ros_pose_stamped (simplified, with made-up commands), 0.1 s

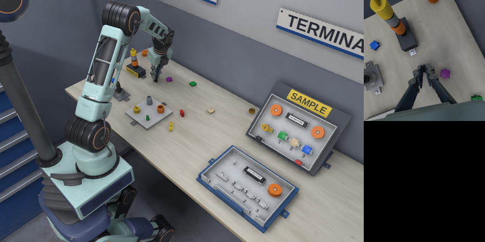R 543 289 42, 5 35 -94, 99 -14 0, 11. Base. Camera -221 -679 905, 50 52 -69, 71 -71 -1
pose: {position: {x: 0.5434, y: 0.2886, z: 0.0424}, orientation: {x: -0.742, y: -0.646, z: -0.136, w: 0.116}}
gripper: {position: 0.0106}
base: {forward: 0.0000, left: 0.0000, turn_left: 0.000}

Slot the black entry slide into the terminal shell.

pose: {position: {x: 0.5430, y: 0.2871, z: 0.0645}, orientation: {x: -0.755, y: -0.632, z: -0.130, w: 0.118}}
gripper: {position: 0.0000}
base: {forward: -0.0002, left: -0.0001, turn_left: 0.000}
